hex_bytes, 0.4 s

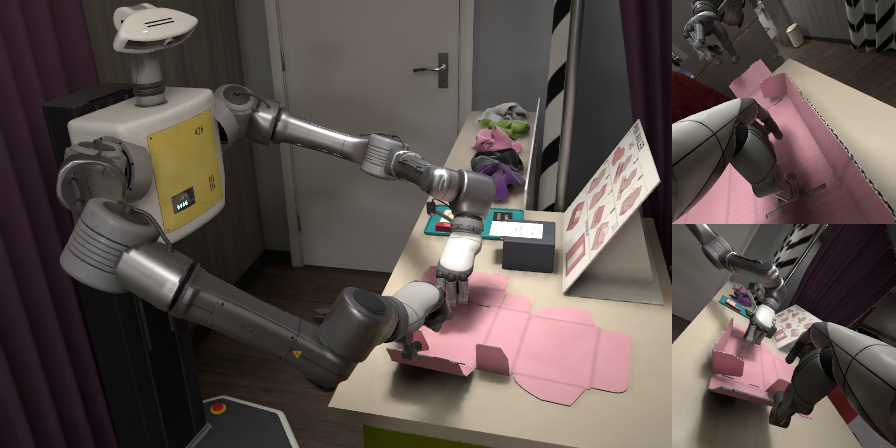R 108 605 887, 31 88 36, 58 -47 66, 30, tips 15 19 122, 17 83 123, 7 47 80, -11 43 71. L 184 704 1121, 0 100 0, 41 0 91, 35, tips 13 -15 127, 16 -85 127, 7 -47 80, -11 -44 71. Base. Camera 1581, -3 41 91, 100 7 0

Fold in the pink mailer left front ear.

800800800800800800B6B800800800800800800800800800800800800A576D58197FA7F37E0CE781078380481D8AB7C28008007F18008007D8800800800
